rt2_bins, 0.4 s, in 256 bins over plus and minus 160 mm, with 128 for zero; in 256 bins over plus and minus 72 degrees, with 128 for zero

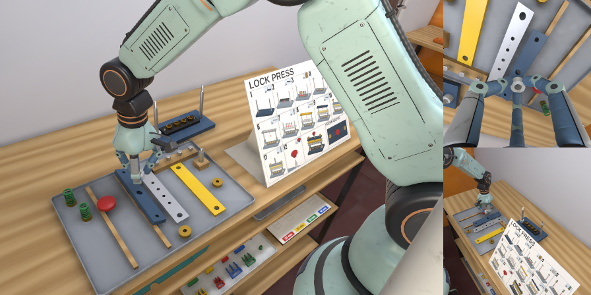R 464 235 96, 0 0 -100, 2 100 0, 21, tips 0 -17 146, 16 10 146, -17 10 146. Base. Camera -29 428 612, 57 -52 -64, -61 -79 9

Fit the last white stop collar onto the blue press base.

0 164 69 146 128 128 118 245 128 128 128 128 128 128 128 128 128 128 128 128
